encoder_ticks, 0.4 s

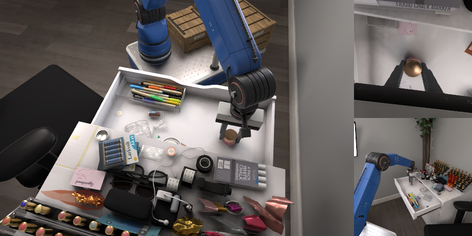R joints -83 36 79 0 65 38, 373 759 20, 0 0 -100, 71 -70 0, 46. Camera 696 959 709, -25 -45 -86, -86 51 -1
1104,2457,2950,2049,2783,2476,46

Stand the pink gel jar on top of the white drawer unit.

1104,2442,2922,2049,2824,2476,36
